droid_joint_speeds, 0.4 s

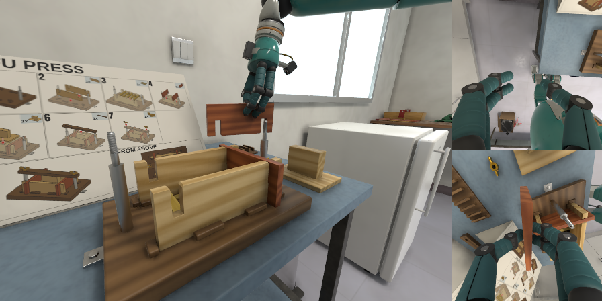R joints 91 96 -59 103 -67 83 50, 478 -343 167, 7 25 -97, -95 33 1, 5, tips 0 -11 144, 12 11 146, -12 11 146. L joints 111 85 -51 120 -61 108 -22, 375 243 274, 0 0 -100, 0 -100 0, 44, tips 0 31 146, 12 -30 147, -12 -30 147. Torso joints 419. Base. Head -36 15. Camera 176 -55 180, 78 -57 -26, -59 -81 0

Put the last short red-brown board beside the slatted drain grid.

[0.19, -0.21, 0.00, 0.19, 0.18, 0.33, -0.96, 1.00, 0.000, -0.002, 0.002, 0.000, -0.003, -0.003, 0.000, 0.000, 0.000, 0.00, 0.00, 0.00, 0.00, 0.00, 0.00, 0.00, 0.65, 0.000, 0.000, 0.000, 0.000, 0.000, 0.000, 0.000, 0.000, 0.000, -0.001, 0.000, 0.000, 0.000, 0.00, 0.00]
